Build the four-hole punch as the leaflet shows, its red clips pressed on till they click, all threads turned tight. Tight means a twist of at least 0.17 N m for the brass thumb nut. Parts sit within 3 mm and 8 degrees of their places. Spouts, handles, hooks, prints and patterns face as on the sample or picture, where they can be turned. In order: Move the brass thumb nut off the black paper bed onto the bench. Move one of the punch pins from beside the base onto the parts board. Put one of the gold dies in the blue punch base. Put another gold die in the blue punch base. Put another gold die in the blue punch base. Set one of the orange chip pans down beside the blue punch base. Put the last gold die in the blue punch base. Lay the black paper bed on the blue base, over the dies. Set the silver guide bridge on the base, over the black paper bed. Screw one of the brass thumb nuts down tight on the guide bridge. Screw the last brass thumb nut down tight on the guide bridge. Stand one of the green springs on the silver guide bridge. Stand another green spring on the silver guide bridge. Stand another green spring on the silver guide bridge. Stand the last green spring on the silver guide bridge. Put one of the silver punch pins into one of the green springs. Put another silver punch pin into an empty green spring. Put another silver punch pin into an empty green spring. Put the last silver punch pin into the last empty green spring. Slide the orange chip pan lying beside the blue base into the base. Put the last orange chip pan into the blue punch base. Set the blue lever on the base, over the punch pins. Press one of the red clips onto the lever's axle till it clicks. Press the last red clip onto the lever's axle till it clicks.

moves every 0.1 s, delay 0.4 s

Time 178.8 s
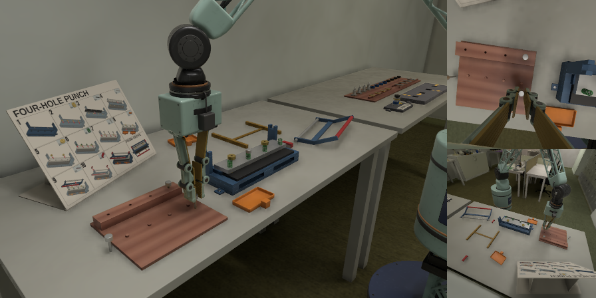C523 R482608438500600500570500571015e569445455

R512477518
R520472532
R528471544
R531474550
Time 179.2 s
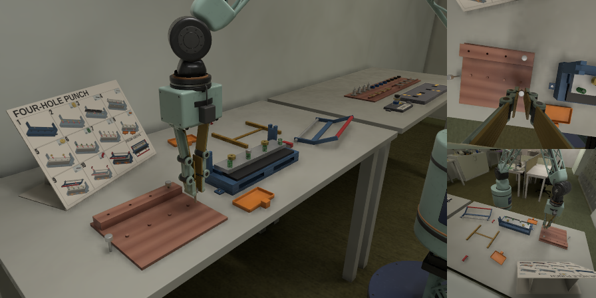C523 R484601440500600500570500571015e572441456

R533477551
R531482548
R524490537
R515498525
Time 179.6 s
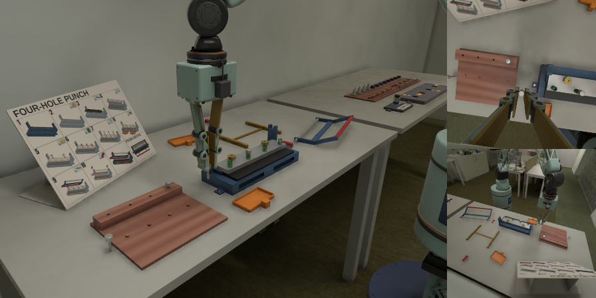C523 R496590459498600499570502571015e584429466

R508506512
R502508504
R500506500
hold
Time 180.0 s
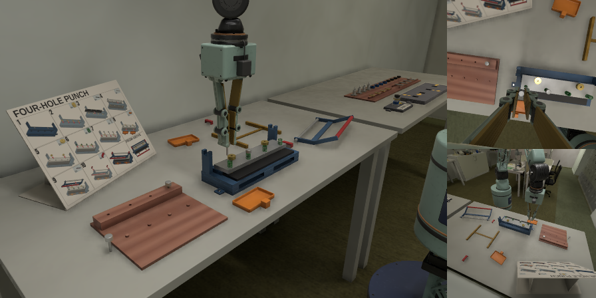C523 R505586472499600499571502571015e592422475

R500500500
hold
R500501500
R500505500
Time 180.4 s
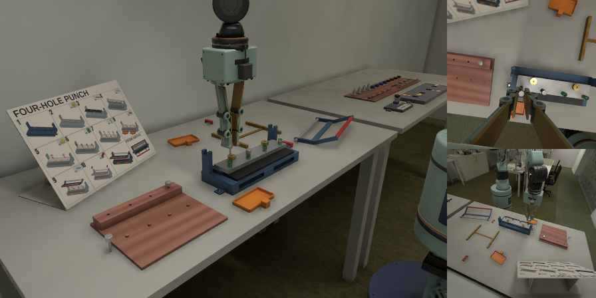C523 R505588473500600500570500571015e591423475

R500510500
R500515500
R500516500
R499515500
R500512500
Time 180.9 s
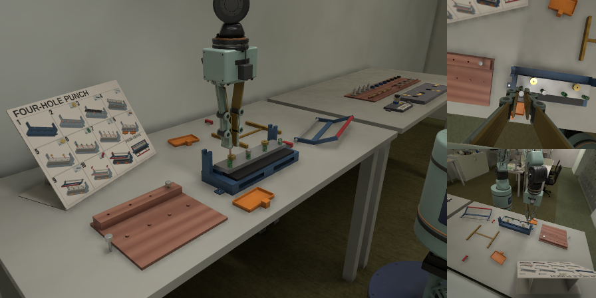C523 R505589473500600500570500571015e590424475

R500510500
R500509500
hold
hold
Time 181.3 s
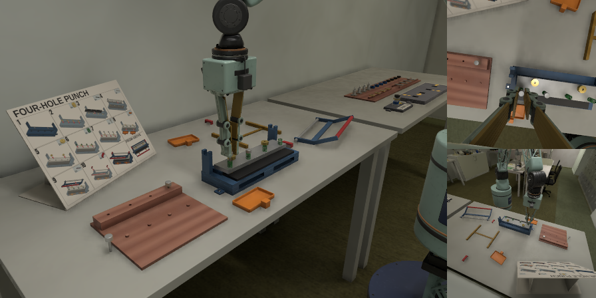C523 R505596473500600500570500571015e586427475

hold
R500500500500502500510
R500500500500503500500
hold
